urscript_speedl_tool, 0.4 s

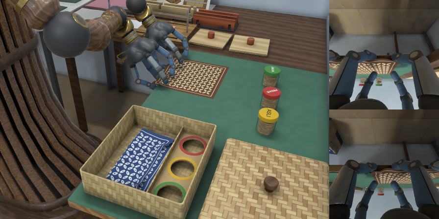R -10 638 1049, 59 77 -23, 77 -45 46, 66, tips 0 -42 179, 43 0 179, 0 44 179, -43 0 179. L 53 638 1205, 59 77 -24, -24 45 86, 67, tips 0 42 179, 43 0 179, 0 -45 179, -43 0 179. Base. Camera 648, 0 60 80, 100 0 0

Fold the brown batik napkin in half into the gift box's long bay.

speedl(in_tool([-0.005, 0.006, -0.023, 0.01, 0.03, 0.01]), a=5) # right
rq_move(186) # right
set_thumb([0.000, 0.017, 0.000]) # right
set_index([-0.015, 0.000, 0.000]) # right
set_middle([0.000, -0.012, 0.000]) # right
set_ring([0.015, 0.000, 0.000]) # right
speedl(in_tool([-0.005, -0.007, -0.021, -0.01, 0.02, -0.01]), a=5) # left
rq_move(185) # left
set_thumb([0.000, -0.017, 0.000]) # left
set_index([-0.015, 0.000, 0.000]) # left
set_middle([0.000, 0.012, 0.000]) # left
set_ring([0.015, 0.000, 0.000]) # left
set_base([0.000, 0.000, 0.000])
